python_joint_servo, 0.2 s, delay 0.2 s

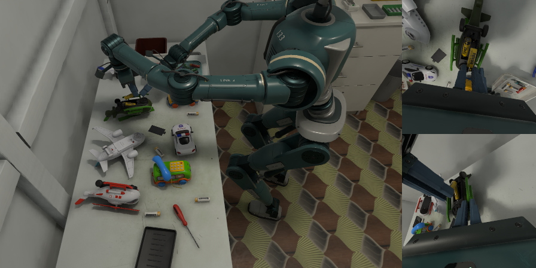R joints 80 0 -100 63 -111 17 53, 590 197 825, 45 74 -50, 56 -67 -49, 6. L joints 89 25 -85 46 -87 99 57, 596 238 867, -15 -7 -99, 58 -82 -3, 13. Torso joints 289. Base. Camera 77 891 1614, 22 -58 -79, -93 -36 0
right.servo_j([1.389, 0.005, -1.753, 1.103, -1.941, 0.297, 0.926])
right.gripper.move(0.006)
left.servo_j([1.552, 0.432, -1.485, 0.799, -1.519, 1.730, 0.993])
left.gripper.move(0.013)
torso.move(0.289)
base.move(0.000, 0.000, 0.000)

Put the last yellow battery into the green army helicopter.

right.servo_j([1.389, 0.006, -1.753, 1.104, -1.940, 0.297, 0.926])
right.gripper.move(0.000)
left.servo_j([1.531, 0.432, -1.488, 0.790, -1.520, 1.714, 0.990])
left.gripper.move(0.008)
